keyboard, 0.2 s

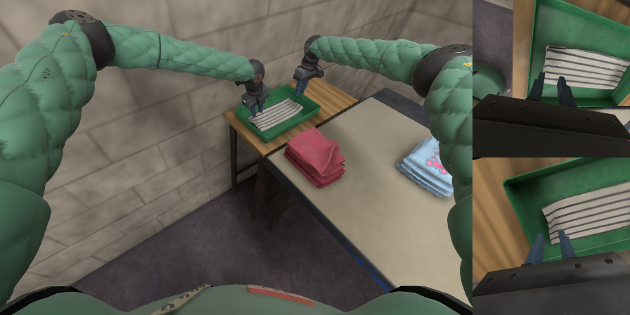R 310 606 876, -8 100 -6, -81 -10 -57, 29. L 93 610 730, 16 98 11, 80 -20 57, 26. Base. Head 0 52. Camera 1516, 0 79 61, 100 0 0

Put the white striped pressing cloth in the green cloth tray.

R> d1 r17 s9 i1 l1 L> d3 r15 s1
